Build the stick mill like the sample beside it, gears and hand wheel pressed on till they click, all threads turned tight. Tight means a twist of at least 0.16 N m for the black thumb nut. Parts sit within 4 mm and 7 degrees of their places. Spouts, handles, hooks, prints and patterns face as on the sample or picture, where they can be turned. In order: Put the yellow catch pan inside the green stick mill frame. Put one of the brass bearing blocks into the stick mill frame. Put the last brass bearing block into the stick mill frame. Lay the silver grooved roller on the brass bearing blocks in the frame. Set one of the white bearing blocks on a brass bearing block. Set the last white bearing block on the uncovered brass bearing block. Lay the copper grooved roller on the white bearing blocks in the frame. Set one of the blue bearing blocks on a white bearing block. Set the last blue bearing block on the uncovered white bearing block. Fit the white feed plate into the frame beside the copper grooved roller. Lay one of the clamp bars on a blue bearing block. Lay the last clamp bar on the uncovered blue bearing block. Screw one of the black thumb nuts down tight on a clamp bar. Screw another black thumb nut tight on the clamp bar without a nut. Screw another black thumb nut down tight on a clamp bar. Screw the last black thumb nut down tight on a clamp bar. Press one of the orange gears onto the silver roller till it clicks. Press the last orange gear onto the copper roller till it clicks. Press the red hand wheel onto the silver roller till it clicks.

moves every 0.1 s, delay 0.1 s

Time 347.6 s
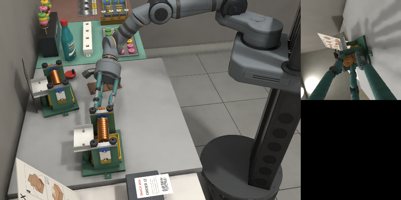C540 R458682456490539408448577538041e512618532

R501502489
R501502489
R501503488
R501503488501500500500
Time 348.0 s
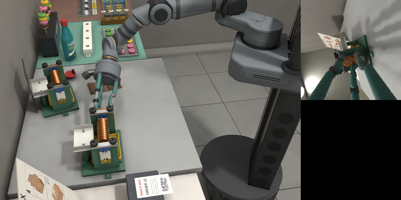C540 R458682455491538408448577537041e512619531

R502503488
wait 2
R502503488
R502502491
R502502495
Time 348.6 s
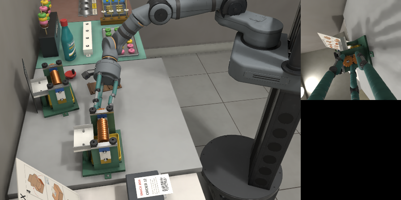C540 R457682455491538408448577537041e511619531

R501501499
R501500502
R500500504
R500500504
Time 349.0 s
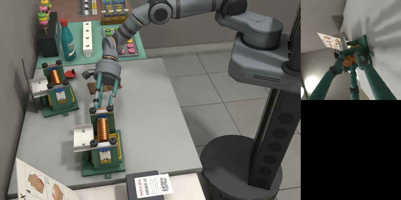C540 R458682455491539408448577538041e512618531

R499500504
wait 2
R500500501
R500500500
R500500498
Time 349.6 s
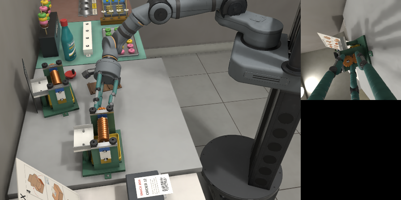C540 R458682456491539408448577538041e512618532

R500500497
R500501497
R501501497500500500512
hold
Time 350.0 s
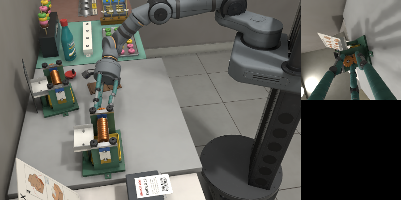C540 R458682456491539408448577538041e511618531

hold
hold
R499499501
hold
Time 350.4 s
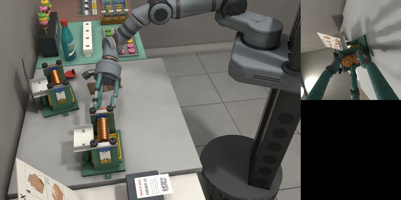C540 R458682455491539408448577538053e512618531

hold
hold
R501498504
R501496510
R501490518e505493513
